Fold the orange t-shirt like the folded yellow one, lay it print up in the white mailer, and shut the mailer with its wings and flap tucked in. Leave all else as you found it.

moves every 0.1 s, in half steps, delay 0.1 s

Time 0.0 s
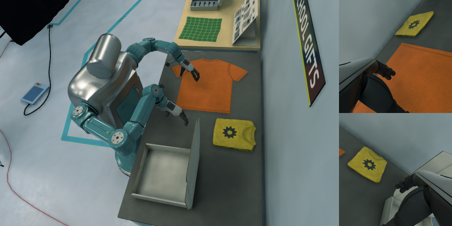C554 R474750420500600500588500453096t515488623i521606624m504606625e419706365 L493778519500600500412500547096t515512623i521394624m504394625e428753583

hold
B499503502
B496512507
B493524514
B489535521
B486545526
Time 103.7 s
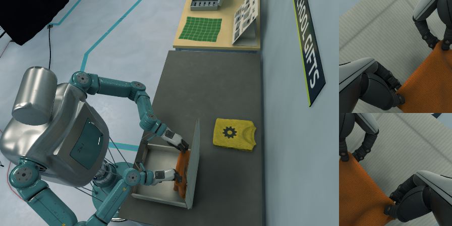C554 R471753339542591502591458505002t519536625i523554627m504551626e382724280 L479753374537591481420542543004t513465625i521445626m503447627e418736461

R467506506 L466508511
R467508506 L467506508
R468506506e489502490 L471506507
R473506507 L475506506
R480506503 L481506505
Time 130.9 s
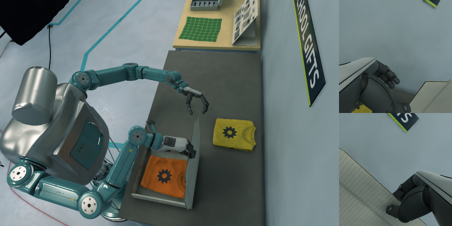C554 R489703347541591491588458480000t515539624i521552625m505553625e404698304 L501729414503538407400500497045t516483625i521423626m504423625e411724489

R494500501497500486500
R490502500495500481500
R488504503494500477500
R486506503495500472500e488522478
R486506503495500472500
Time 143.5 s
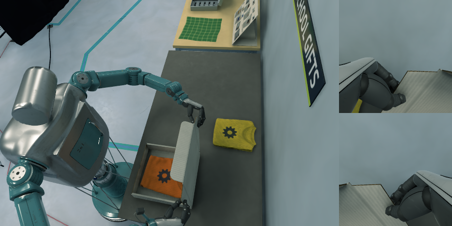C554 R479734308542537583589500455000t515538624i521552625m504555626e371698262 L500734398502538407400500498001t515465625i521449626m504447626e415726482

Rt501515494i499490496 Lt501488496i499507497m500504497
Rm501495498 Lt501485494i499509496m500505497
Rt502514495 L500500500t501486495
Lt502486495i499509496m501506497
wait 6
R496500501500510500500 L496502501500490500500
R493500504500520500500 L490502502500480500500
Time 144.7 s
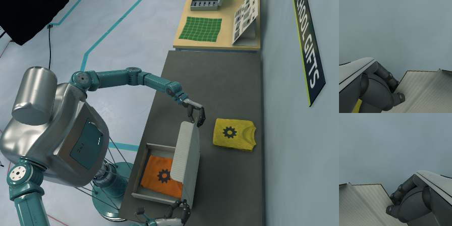C554 R479734308543537582589500454000t515539624i521551625m505554625e370698261 L500734398502538407400500498000t515463624i520450625m504448625e414726483

R487500507500524500500e482518492 L484502500500474500500
R487500507500526500500e482528494 L485502499500472500500
R487502507500526500500e483534496 L485500498500474500500
R486500510500524500500e490532500 L484500496498476500500
R487500514500522500500t503514495m500493496e495530503 L484502494498478500500
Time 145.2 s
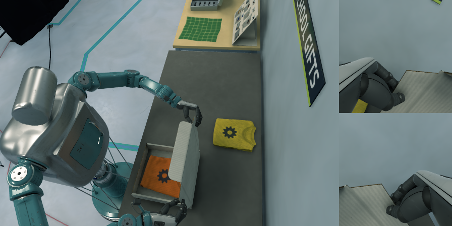C554 R477734309559538572577500437000t515539624i521551625m505555626e366703260 L497734399522538410403500477000t515462624i520450625m504447625e410733483

R487500514500518500500e497528505 L484500494500480500500
R488500517502516500500e501522506 L484500492500484500500
R490500519502514500500e504520507 L483500488500486500500
R491500523502510500500e506520509 L482500486498488500500m500509496
R492500525500508500500t504512496i498489496m500491496e506520509 L484500483498490500500
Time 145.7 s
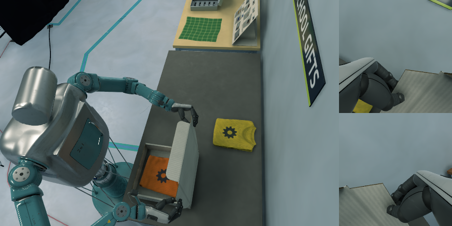C554 R474734310571538559564500423000t514540623i522552625m504557626e365710261 L494734399538538416409501459000t514462623i520450625m504446626e404743477

R492500527500506500500e509522512 L483500482500492500500
R495502530502506500500 L484500477498492500500
R496502532501504498500t505510497i500487495m501489495 L484502475498494500500
R496502534502502500500t503511496i500488495m501492497e514522513 L483502473i499512495m501508496
R499500537e514524515 L485502471498500500500
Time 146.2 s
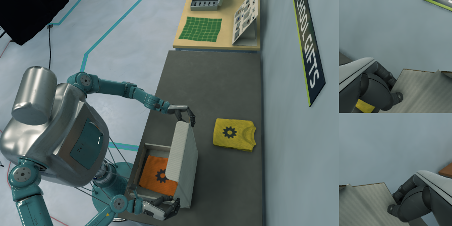C554 R472734312576538553557499418000t514542623i521553626m504557626e365713262 L491734398545538419413501451000t513459622i521448626m503444627e402746474

R501500537e512522516 L486502468
R501500537e514514513 L486502467
R500502535 L486502468
R503502528 L492504475
Rt501513495m500496498 L495504481
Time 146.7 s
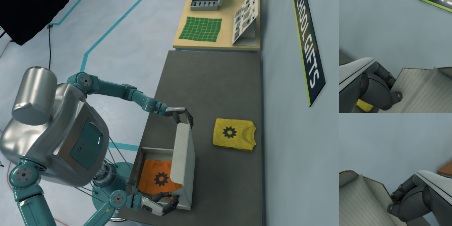C554 R471734316577538552556500417000t515541623i521556627m504555626e366717264 L489734395547537420413501450000t513457622i520446626m504444627e402748471

L496504483500504502500
hold
hold
Rt500517493i499483493 L496504483498492500500t504489496i500516494m501510496
Rt501521491i498480492m500495498 L493504481498480500500t505485494i500519492m501511495
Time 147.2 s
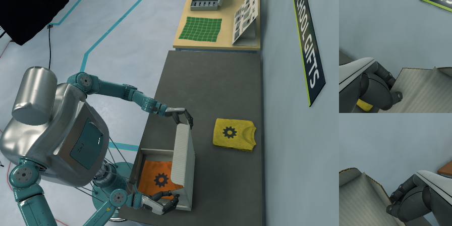C554 R471734316577538551556500417001t515540623i521557627m504555626e367717264 L489734395546538420413501450000t513457622i520446626m504444627e402748471

Rt501521490 L491504482500474500500m501512495e495524446
Rt501521490 L493504481500474502500t505484494
Ri502479492m501494497 L497504480499474502500m500511495
L497504480498474500500
L497502480500474500500
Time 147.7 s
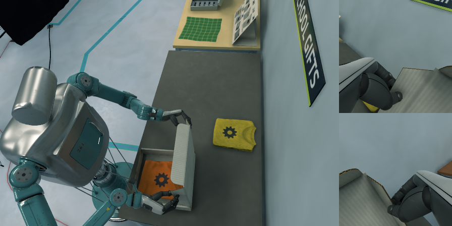C554 R471733316577538551556500417000t513541623i516556627m504556626e367717264 L488734394565537434429500430000t512457622i520447626m504445627e400754456

L497502480500476500500
L499504480500480500500e508500457
L498504482500482500500e513494468
Rt502521491i503479491 L498502482500486502500e515492476
L500502482500492502500e514490482
